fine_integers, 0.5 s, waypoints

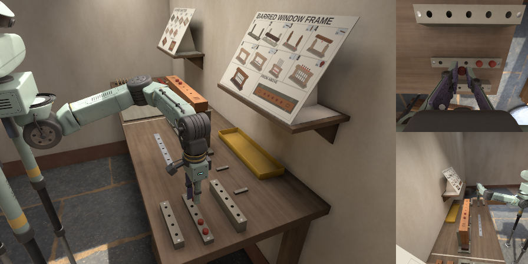R 649 -342 87, 0 1 -100, 0 -100 -1, 17. Base. Camera 444 -871 622, 33 81 -48, 93 -38 0
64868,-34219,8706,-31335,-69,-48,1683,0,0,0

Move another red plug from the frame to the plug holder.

64677,-35373,5957,-31375,-67,-15,1119,3,2,0
